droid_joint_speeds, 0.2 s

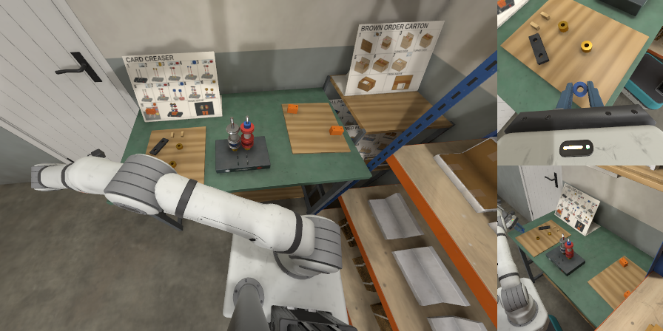R joints -82 62 52 -33 90 -52, 269 628 69, 50 -40 -76, -62 -78 1, 27. Torso joints 449. Base. Camera -8 157 646, 53 5 -85, 9 -100 0

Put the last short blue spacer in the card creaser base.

[0.12, -0.58, 0.72, -0.05, -0.18, -0.01, 0.99, -0.001, 0.000, 0.000, 0.00]
